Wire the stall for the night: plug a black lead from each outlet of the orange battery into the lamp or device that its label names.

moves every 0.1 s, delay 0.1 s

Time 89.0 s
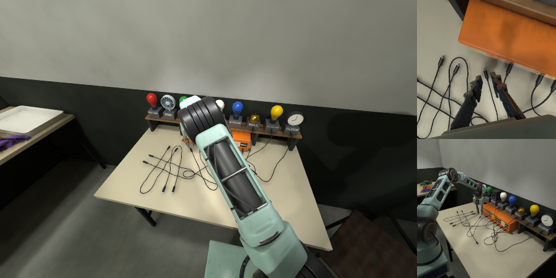C543 R470657405492598516591501541025e495550317

R499517500500500499500
R499520500
R499519500
R500515500
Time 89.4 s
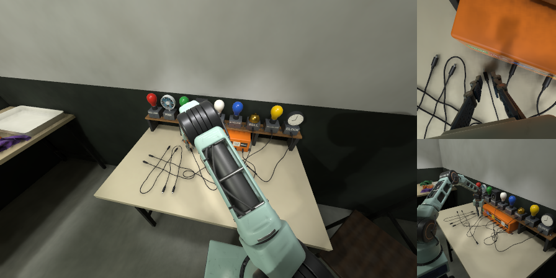C543 R469665404493599515591500541025e494553319

R500510500
R500507500500500500474
hold
hold
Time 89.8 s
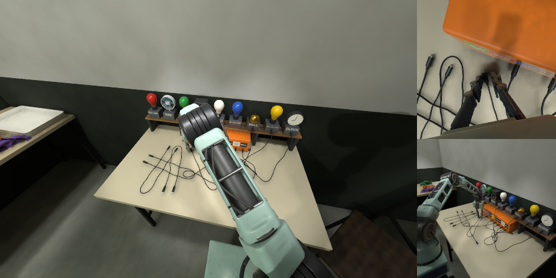C543 R469668405493599516591500541025e494556320

hold
hold
hold
hold
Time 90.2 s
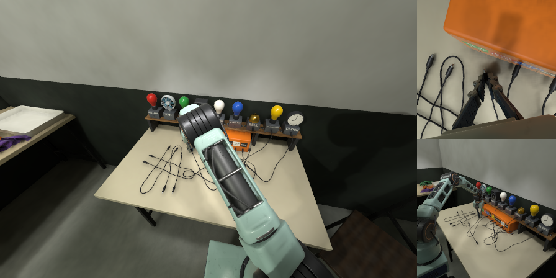C543 R469668405493599516591500541010e494556320

hold
R502494501500501500500
R503483501500503500500
R507465500500506500500
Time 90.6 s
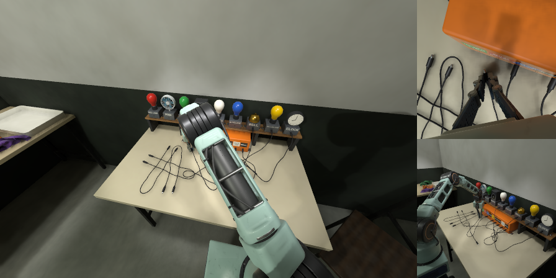C544 R469668404493599516591500540010e494555320

R515452500500508499500
R524445501500509499500
R530445502500511500500
R536448502499512500500
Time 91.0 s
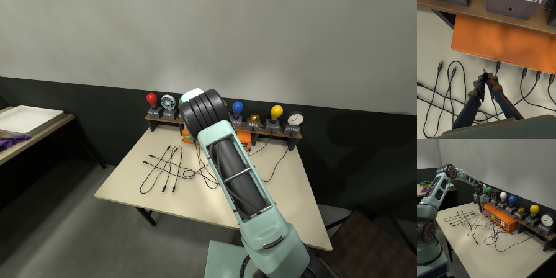C543 R475648405495598517595499530010e497544315

R542454501499512500500e514479490
R550467502500513500500
R558480503500513500500
R564492503499512499500
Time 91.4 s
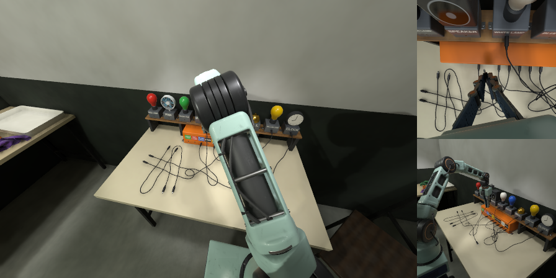C543 R497628406498598518600500509010e504534310

R564499503499511499500
R562503505500511499500
R558506509501511500500
R544512516500509500500
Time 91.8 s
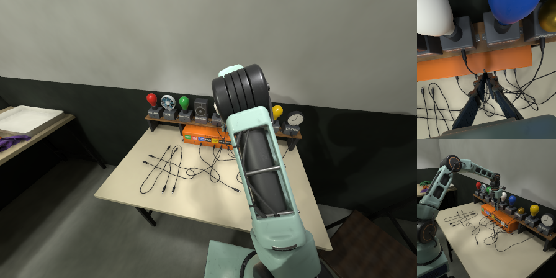C543 R522627408501599517600500494010e514532313

R526516523500507499500e507524523
R512515521500504499500e501523519
R504510514501502499500
R502504507
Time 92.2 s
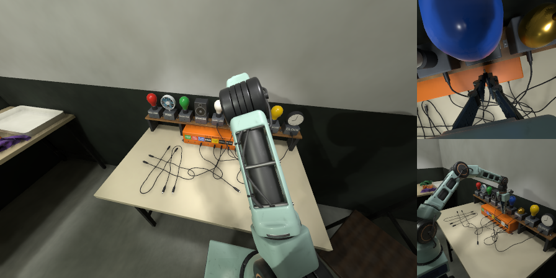C544 R536634417504599516598499483010e519540321

hold
hold
hold
hold
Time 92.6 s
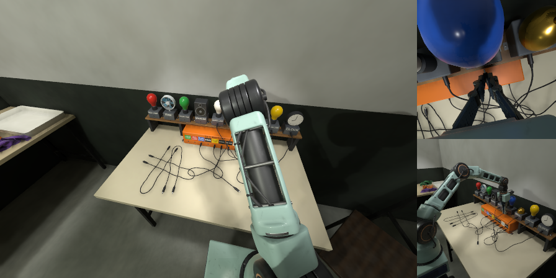C543 R536634418504598517598499482010e519542323

hold
R501499502
R503498503
R504499503
R503499504
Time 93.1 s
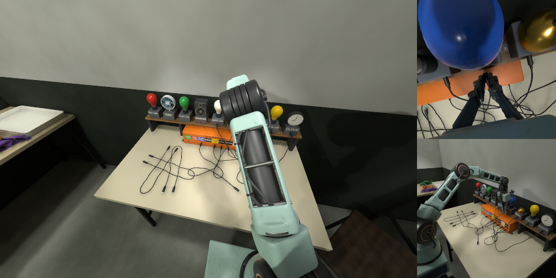C543 R536634419504598517598499482010e519542323

R502499506
R502499507501500500500
R502499507
R501498509503500500500
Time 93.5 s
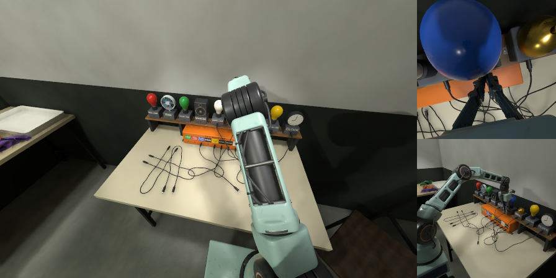C543 R538634421504598517598499482010e520544325

R501497511
R501497513
R502497515504499500500
R502496514
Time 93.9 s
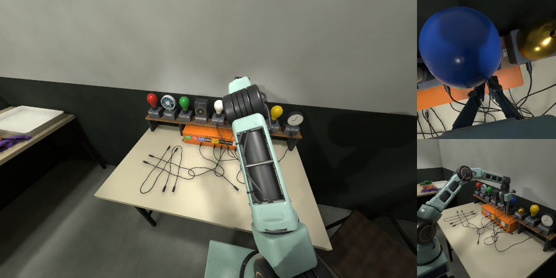C543 R538634423504598517598499481010e521547327

R502496514505500499500
hold
hold
R500498507502500500500
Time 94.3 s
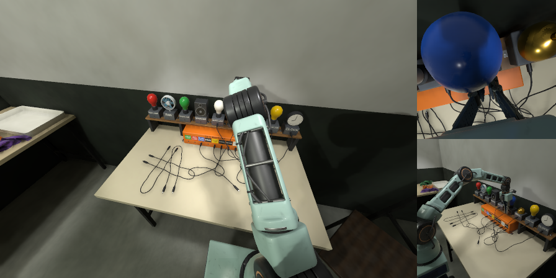C543 R538634424504598517598499482010e522547328

R499499500501500500500
R499499499500500500500
R499499499500500500515
R499499499
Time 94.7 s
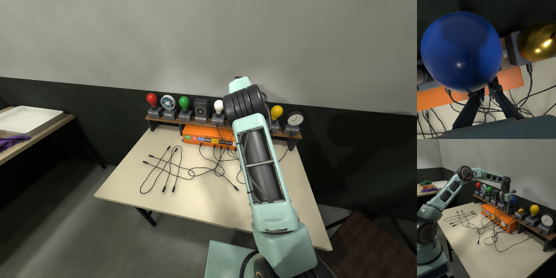C544 R538634423504598517598499482010e521546326

hold
hold
R500499499
R500492497500503500500
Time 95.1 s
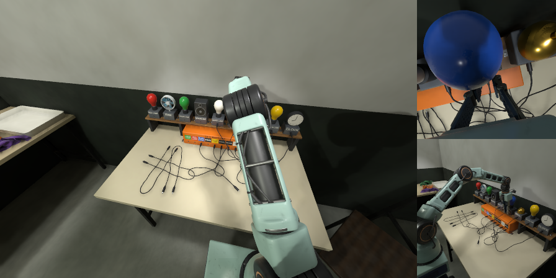C543 R538633423504598517598499482025e521546326

R500485492500508500500
R500482477500517500500
R501483460500525500500
R503489446500529500500
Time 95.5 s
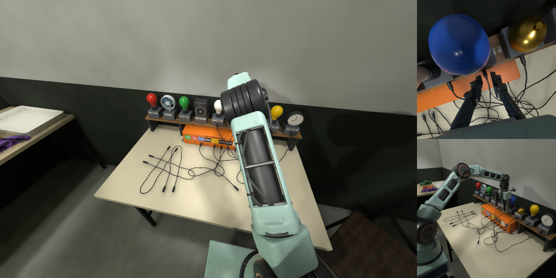C544 R538628417506598517595499468025e519540321

R504497439499532500500e477469461
R505501436499533500500e478475461
R504503438499533500500e481479463
R505510438499534500500
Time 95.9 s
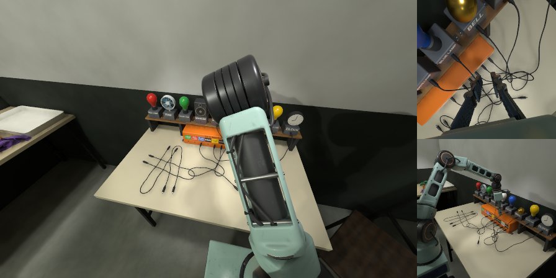C543 R539626396511598513575500433025e510526304

R504519442499534500500
R504530448499534500500
R503536456499532499500
R503534465498528499500
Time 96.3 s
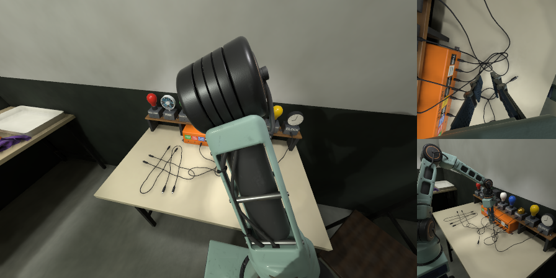C543 R542634367516599506526501404025e503521293

R502524476499523500500
R501513487500517500500
R500505495500510500500
R499501499499505500500
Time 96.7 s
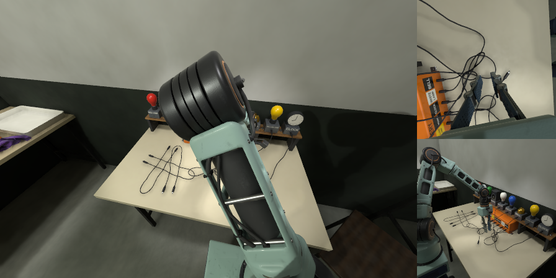C543 R543645356517599499490501400025e498524293

hold
hold
hold
B500502500
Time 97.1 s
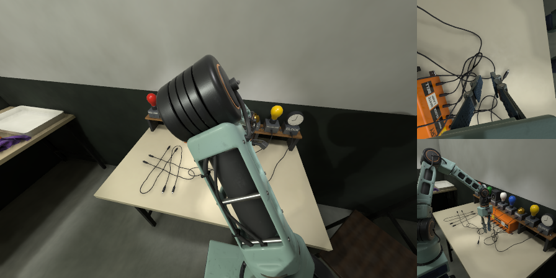C543 R543645355517599497486500401025e497525294

B500504500
B500507500
B500510500
B500514500
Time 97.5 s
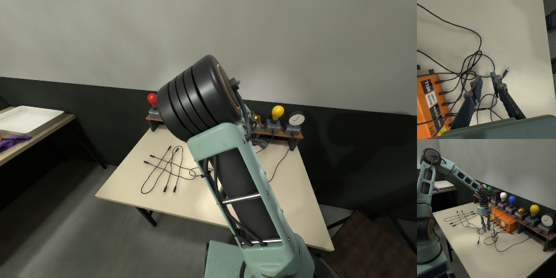C543 R543645355517599497486500401025e497525294

B500516500
B500518500
B500521500
B500524500
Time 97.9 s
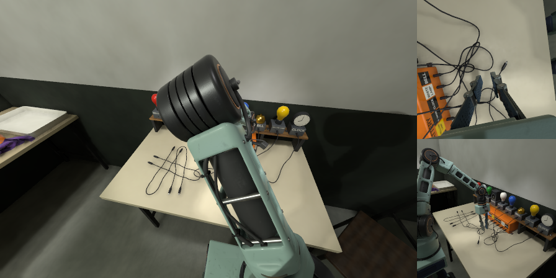C543 R543645355517599497486500401025e498525294

B501526500
B501528500
B500530500
R500500500 B500532500
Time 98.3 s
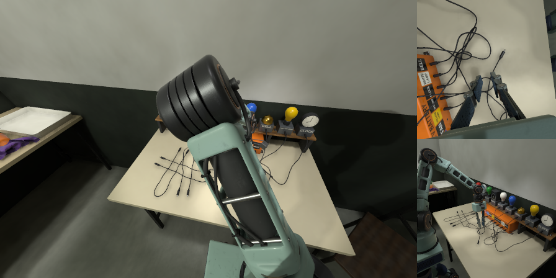C544 R543645355517599497486500401025e499525294

B501534500
B501535500
B500536500
B500537500
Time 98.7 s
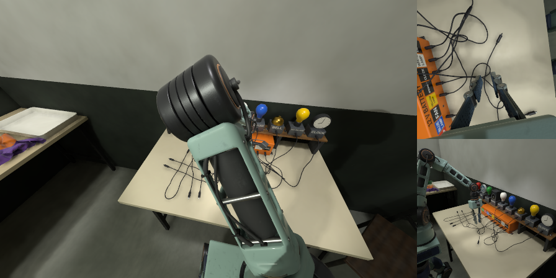C544 R543645355517599497486500401025e499525294

B501537500
B501538500
B501539500
B500539500
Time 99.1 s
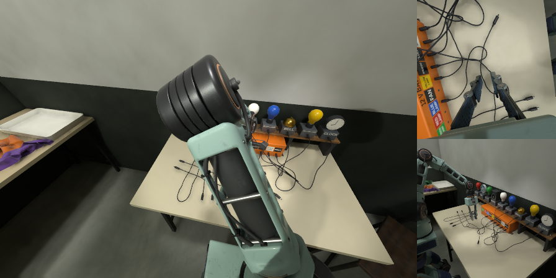C544 R543645355517598497486500401025e497525294

B500539500
B500539500
B501538500
B501537500
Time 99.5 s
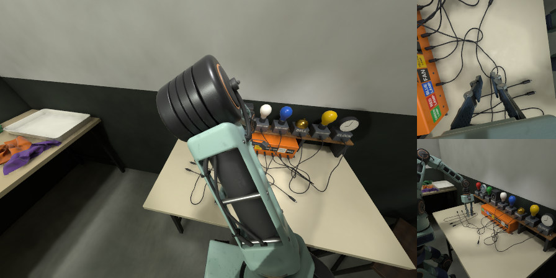C543 R543645355517599497486500401025e499525294

B501535500
B500535500
B500534500
B501532500
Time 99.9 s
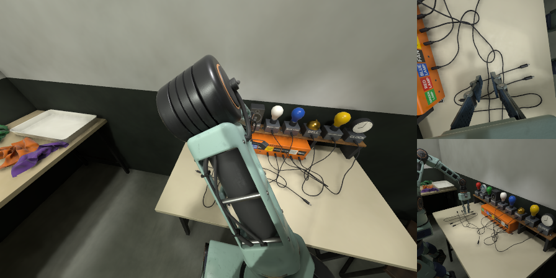C543 R543645355517598497486500401025e497525294

B501529500
B500528500
B500526500
B500523500
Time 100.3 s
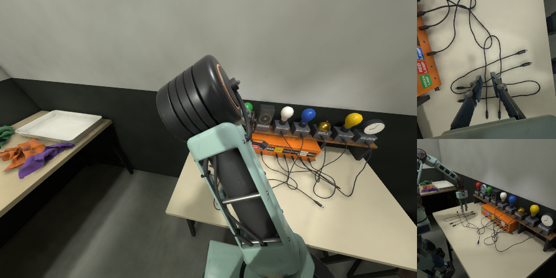C543 R543645355517598497486500401025e499525294

B500520500
B500518500
B501516500
B501513500
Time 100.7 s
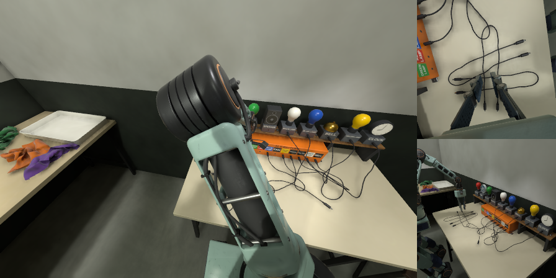C543 R543645355517598497486500401025e498525294

B500510500
B500507500
B500504500
hold
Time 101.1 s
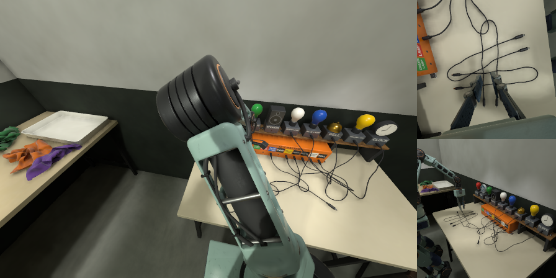C543 R543645355517598497486500401025e497525294

hold
R501500498500506500500
R501501494500513500500
R503502484500522500500
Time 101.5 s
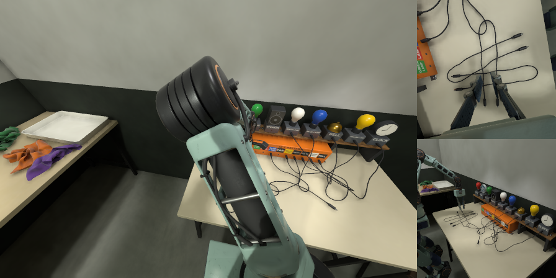C543 R543645355517598496480500402025e497525294

R506504472500530500500
R508505464500536500500
R509506460500539500500
R509506459500539500500
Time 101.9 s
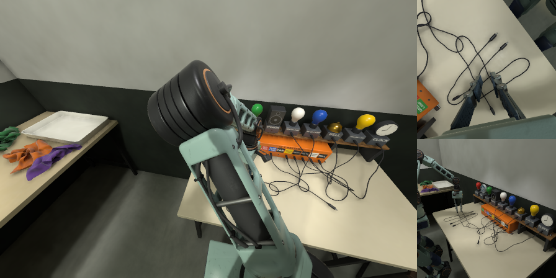C543 R546647342513599489437500422025e494526293

R509506459500539500500e494504500
R509507460499538500500e495505503
R509509462499537500500
R507511469499533500500
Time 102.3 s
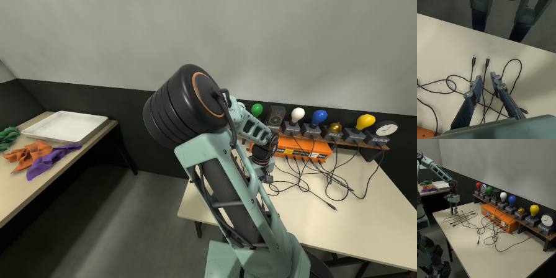C543 R551650324505599484404500471025e492527293

R505513477499527500500
R503514488500518499500
R501513495500510499500
R500508498499505500500
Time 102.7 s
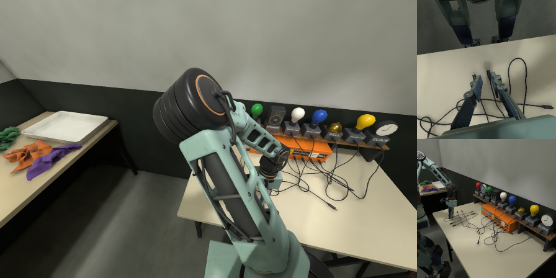C543 R553656316499599483400500507025e493530297

hold
hold
hold
R499504502
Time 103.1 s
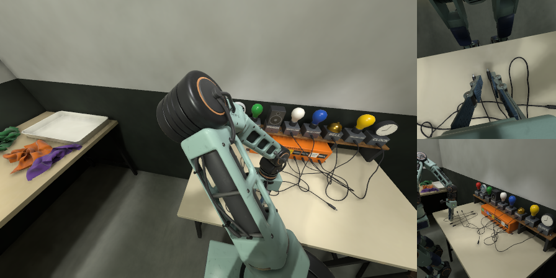C543 R553657315498598483400500510025e493531299

R498509503500501500500
R497516504500502500500
R497520505501502500500
R498520504
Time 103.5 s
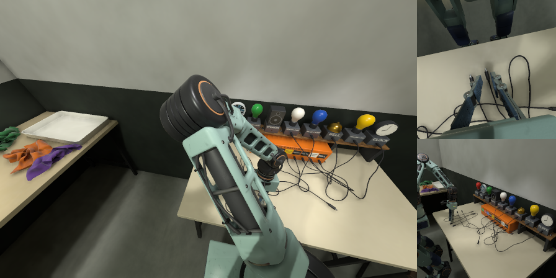C543 R552663317498598482401500512025e493534302

R499516502
R500511501
R500506500500500500474
R500504500
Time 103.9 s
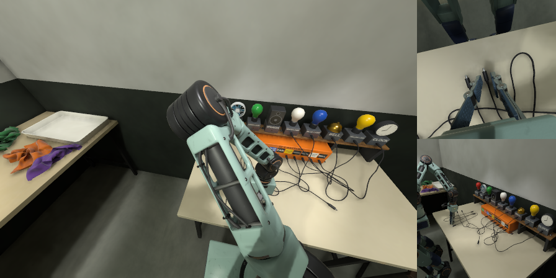C543 R551668318498599483401500512025e495538307

hold
hold
hold
hold
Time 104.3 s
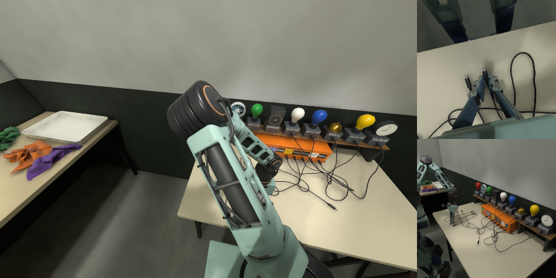C543 R551669318498599483401500512011e495538308

hold
hold
R499495500500495500500
R500485501500489500500e494491487
R503474505500480500500
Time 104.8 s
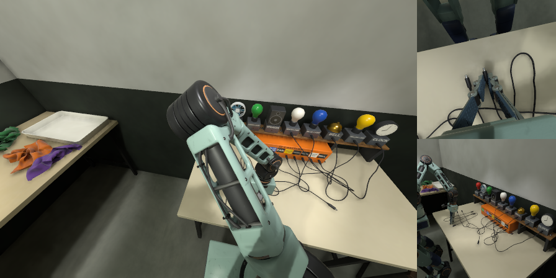C543 R551668318498599483401500511010e494537307

R505468510500472500500
R508467516499467500500
R511469520499464500500
R513473524500463500500
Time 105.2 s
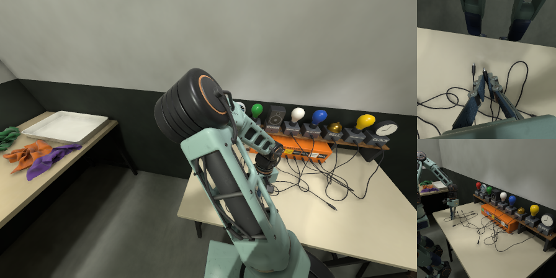C543 R553655322505599484404500471010e494529297

R513475526500463500500
R514479527500464499500
R515483528500464499500
R515489530500464500500
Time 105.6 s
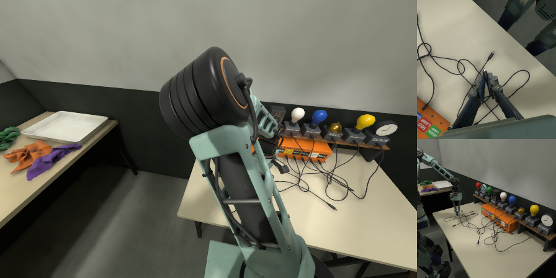C543 R559644333513598489435500424010e500522292

R515493532500463500500
R516496534501463500500
R517500534501464500500e522499511
R517505533501463500500e523501514
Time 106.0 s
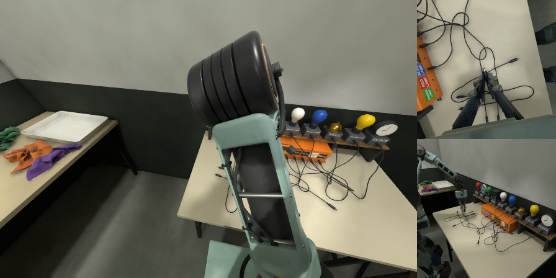C543 R565640347517598497486499401010e509519294

R515509532501463500500
R514512530501463500500
R514516528500464500500
R513521527500464500500
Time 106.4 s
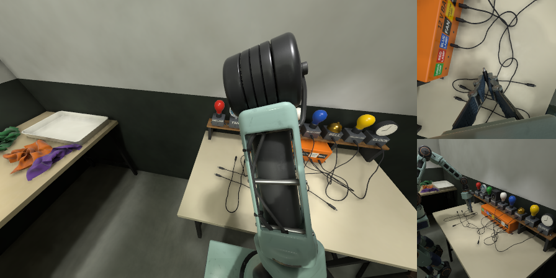C543 R572644361516598507541500409010e520520301

R512525527501463501500
R512526527501464501500
R511525528501466501500
R509523528501470500500
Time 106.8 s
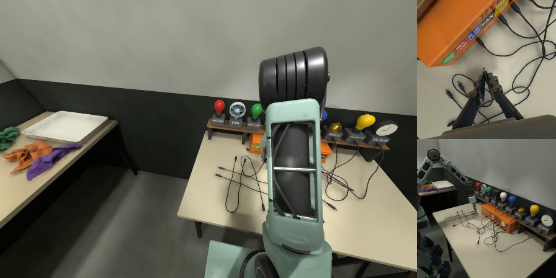C543 R577653372511599513579499439010e535525311

R507519526501476500500
R504513520501484500500
R503509514500490500500
R501504507500495500500
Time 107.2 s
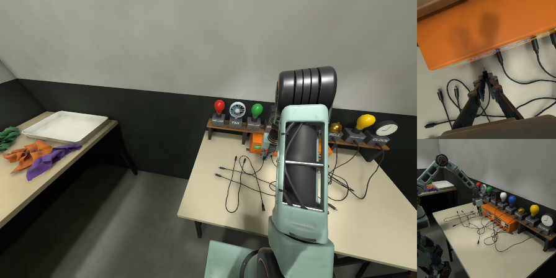C544 R581662385504598517597500478010e546533318

hold
hold
hold
hold
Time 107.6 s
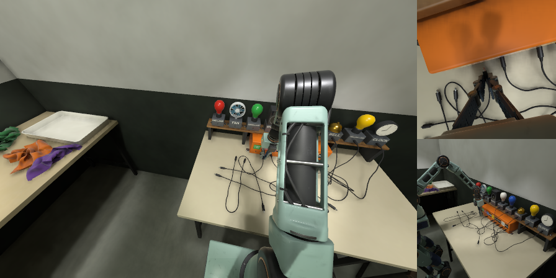C543 R581663387503598517598500482010e548534319

R502500503
R504499505
R505498506
R504498506
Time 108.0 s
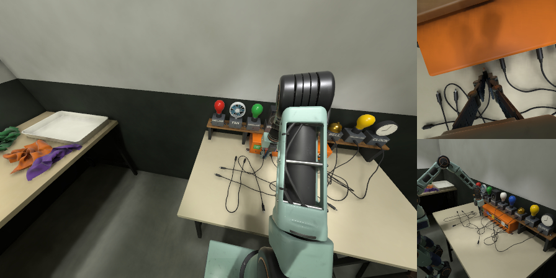C544 R582663388503598517598500482010e548535319

R503499507501500500500
R502500507
R502500508502500500500
R502499509
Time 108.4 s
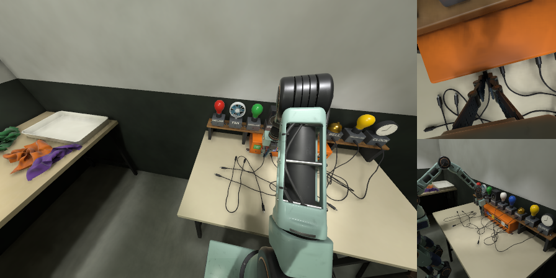C543 R583663391503598517598500482010e549536321

R502498511502500499500
R503498513503500499500e496503503
R503498515504500499500e497503502
R504497517e500503502
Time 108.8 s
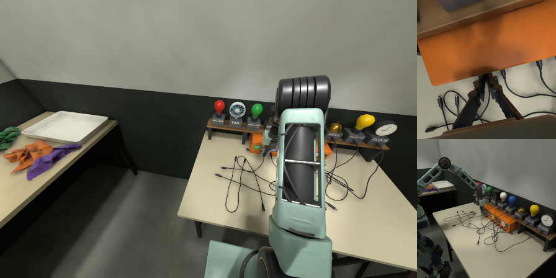C543 R583663392503598517598501482010e549538322

hold
hold
hold
R502498507503500499500
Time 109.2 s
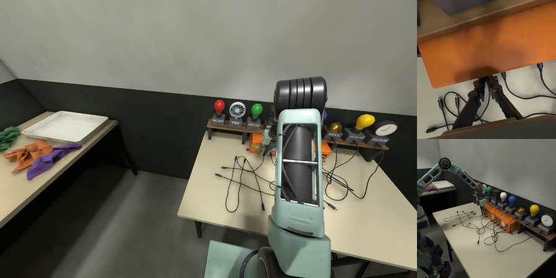C543 R584663394502598517598501482010e549538323

R501499501501500499500
R500499500500500499500
R500500500500501500515
hold
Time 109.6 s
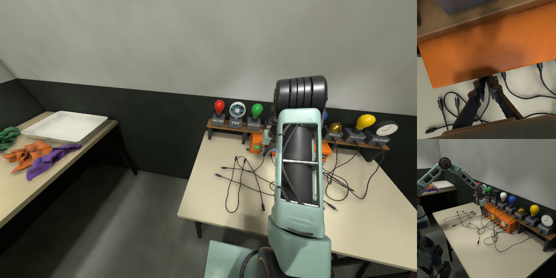C544 R583663393503598517598500482011e548538322

R500500499500500500500
hold
R500499500
R499493498
